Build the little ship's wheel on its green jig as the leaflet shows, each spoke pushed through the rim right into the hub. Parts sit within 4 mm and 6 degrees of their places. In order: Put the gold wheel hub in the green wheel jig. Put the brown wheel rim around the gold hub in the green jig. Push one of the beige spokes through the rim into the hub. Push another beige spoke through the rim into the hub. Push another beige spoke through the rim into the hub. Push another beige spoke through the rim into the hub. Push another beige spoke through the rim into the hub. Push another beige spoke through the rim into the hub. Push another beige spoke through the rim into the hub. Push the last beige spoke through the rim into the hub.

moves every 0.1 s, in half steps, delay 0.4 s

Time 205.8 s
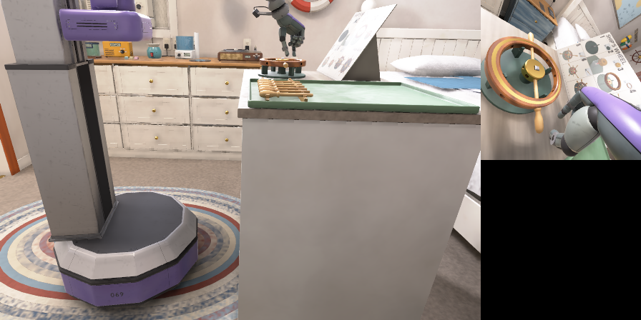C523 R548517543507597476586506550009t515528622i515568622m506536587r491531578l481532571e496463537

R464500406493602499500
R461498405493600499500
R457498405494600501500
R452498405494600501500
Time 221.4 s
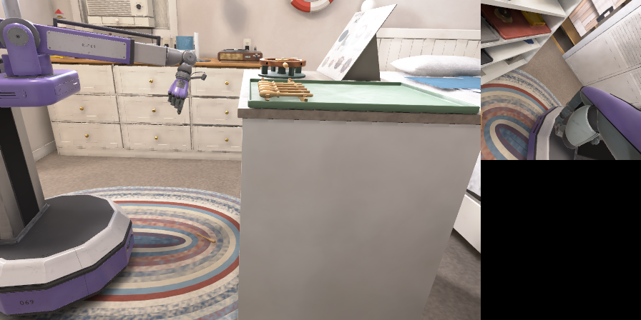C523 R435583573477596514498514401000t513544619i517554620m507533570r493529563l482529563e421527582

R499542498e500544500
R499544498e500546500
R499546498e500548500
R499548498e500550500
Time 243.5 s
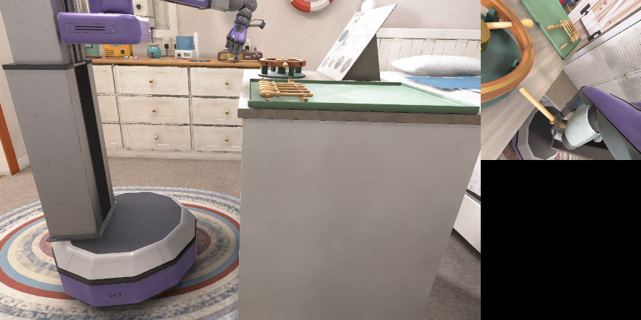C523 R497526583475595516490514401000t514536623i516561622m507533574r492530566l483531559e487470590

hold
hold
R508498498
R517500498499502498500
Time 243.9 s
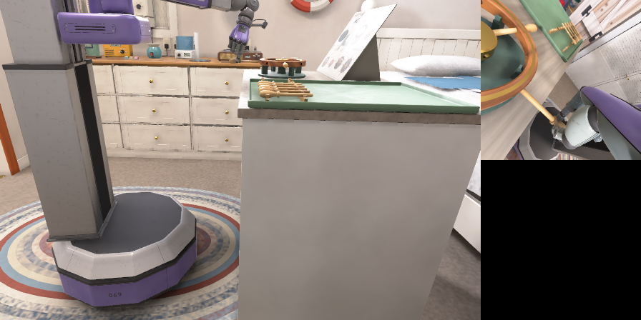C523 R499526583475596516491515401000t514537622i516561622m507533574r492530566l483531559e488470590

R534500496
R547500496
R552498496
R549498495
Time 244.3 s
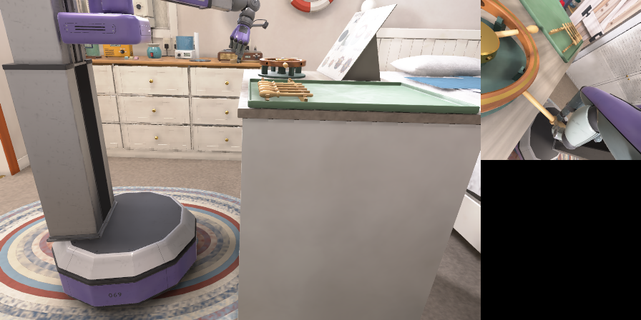C523 R501526583476596516491514401000t514537622i516561622m507533574r492530566l483531559e490470590

R536498495
R521498498
R508498498
hold
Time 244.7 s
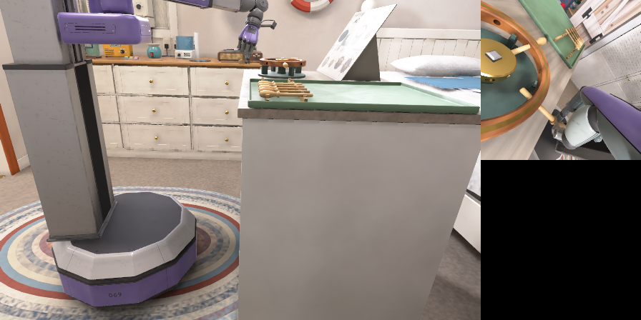C523 R511527583476596516490514401000t514537622i516561622m507533574r492530566l483531559e500471591

hold
hold
hold
R504496498500500504500
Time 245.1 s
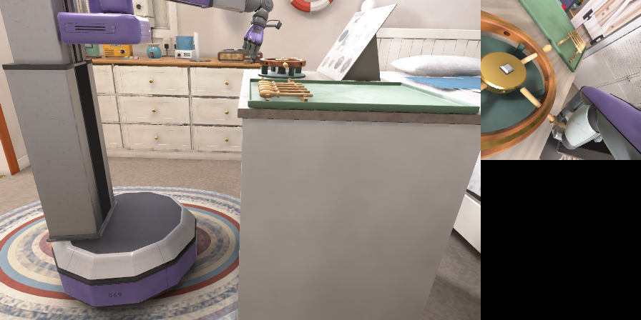C523 R514527583476596516490514401000t514537622i516561622m507533574r492530566l483531559e502471591

R508494498502502508500
R511494499502502508500
R512498496
R514498497
R516498496
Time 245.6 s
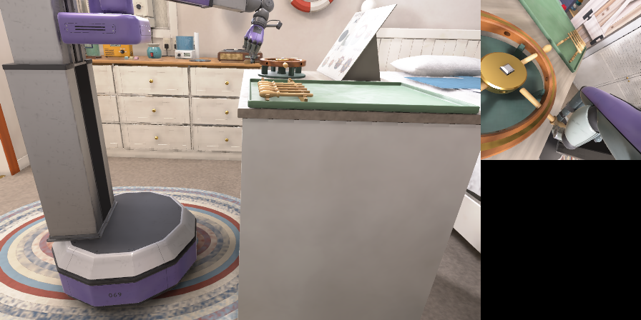C523 R515526583474595516490514402000t514537622i516561622m507533574r492530566l483531559e505471591

R516498496
R513498498
R506498499
hold
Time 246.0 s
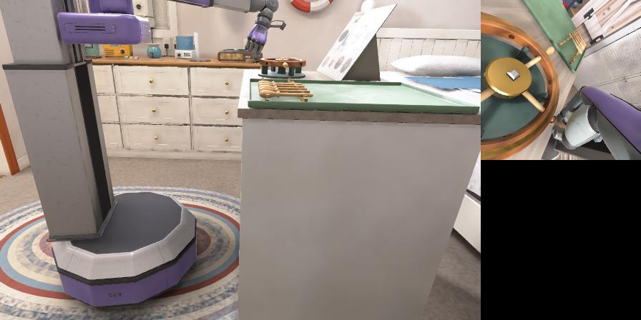C523 R518526583472595517489514402000t514537622i516561622m507533574r492530566l483531559e508471591

hold
R501500497t501504499i501497500r500500499l500500501
Rt500499500i500501500r500500499l501500500
R503498496r499500500l501500500
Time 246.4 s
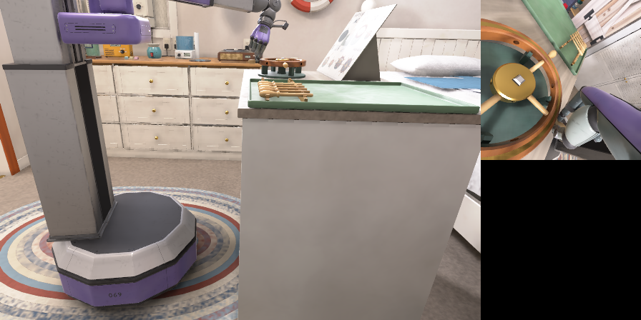C523 R519526583472595517489514402000t514538622i516561622m507533574r492530566l483531559e510471591

R503496496r499500500l501500500
R502480495t501499500i500501500r500500499l500500501
R500462487i500502500r500500499l500500501
R499452462504498498500t500494500i499505501m500500502r500500502l500500502
R498454434506498499500t500491500i499507501m500501507r500500505l501500505
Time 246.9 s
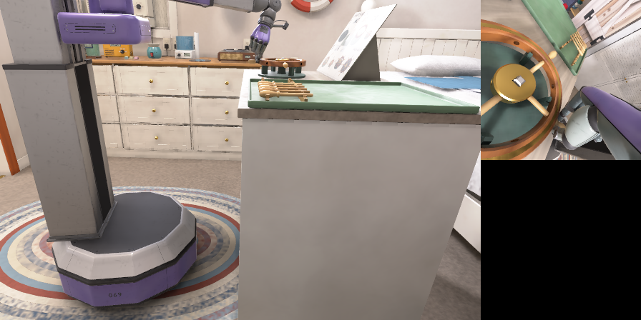C523 R520526582472595517489514402000t513537622i516562622m507533574r492530566l483531558e511470591

R500470403508498498500t501493500i499504501m500502508r500500506l500500504
R501488383508498498500m500503505r500500506l501500506
R501500374506498499500m499502506r500500505l501500505
R498502369504498500500r500501503l500501503
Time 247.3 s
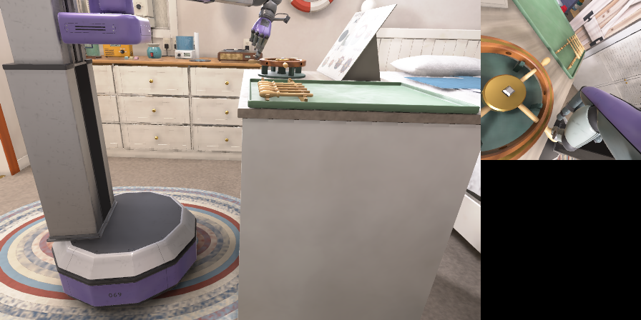C523 R520517576473594519490516402003t514532622i516566623m507533576r492530569l482531561e510463584

R499502370502498499500m500500504r500501502l500501503
R501500369499496498500r499501502
R502500371495496498500l500501502
R500500372493498499500r500501501l500501502
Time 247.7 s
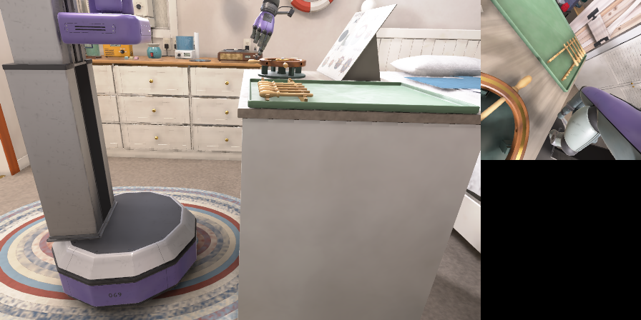C523 R521516551473593524491522403009t515528622i515568623m506536585r492530576l483531567e509461561

R500502372490498498500l500501502
R500502372488498499500
R502502371487496500500
R501500374484496499500
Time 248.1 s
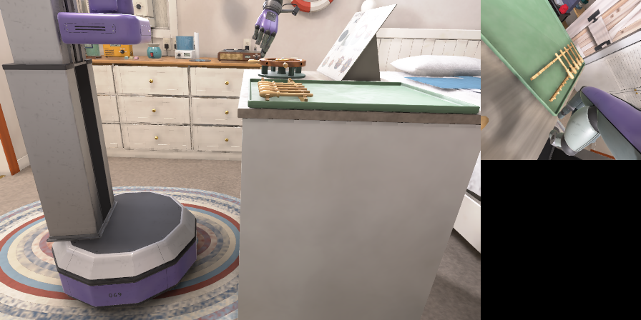C523 R521516525473594522493521402009t515528622i515568623m506536586r491531578l482532569e508461540

R501502378481498498500
R501506387479498499500
R501524410482498500500
R501540435487498500500
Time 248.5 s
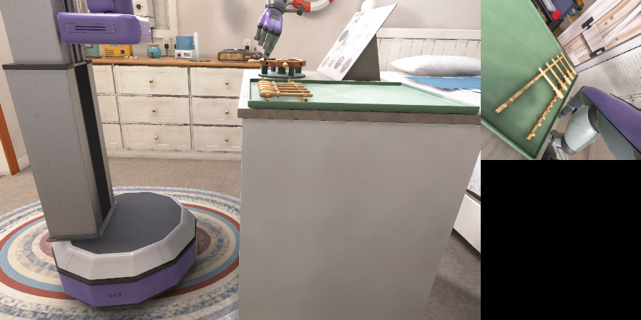C523 R522517498473595514495513401009t515528622i515568623m506536586r492532578l482532570e508463522

R500544464491498500500
R499538485
R501520497497500499500
hold
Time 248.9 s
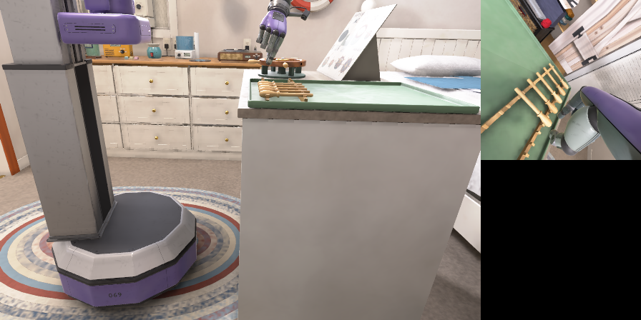C523 R522521479472596504496503400009t515528622i515568623m506536586r492532578l482532570e509469510

R500500500
hold
hold
hold
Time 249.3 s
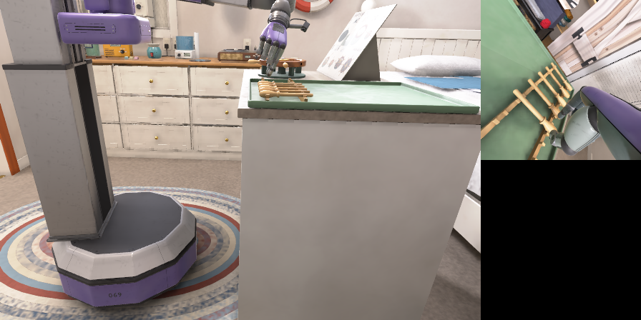C523 R523526477472596501496500400009t515528622i515568623m506536586r492532578l482532570e509473509

hold
R500506500
R499516498
R499526498
R497532499
R498528501
R500518500
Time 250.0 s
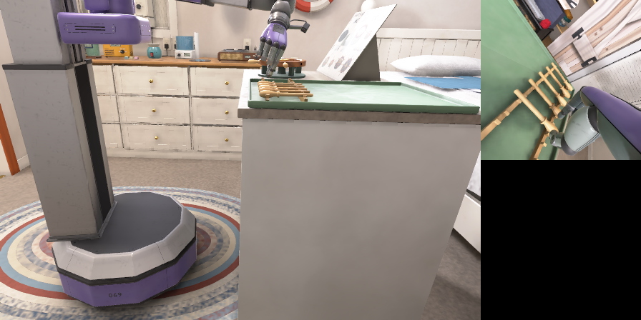C523 R523528477473596501497500400009t515528622i515568623m506536586r492532578l482532570e509475510

R500508500
hold
R497500499
hold
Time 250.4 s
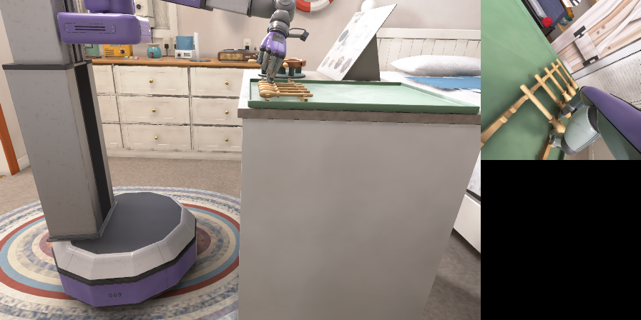C523 R523534477473596501497500400009t515528622i515568623m506536586r492532578l482532570e509480509

hold
Rt500505500i500495500
Rt500506499i501494499
Rt500506499i501494499
Rt500505500i500498500
Ri500502500
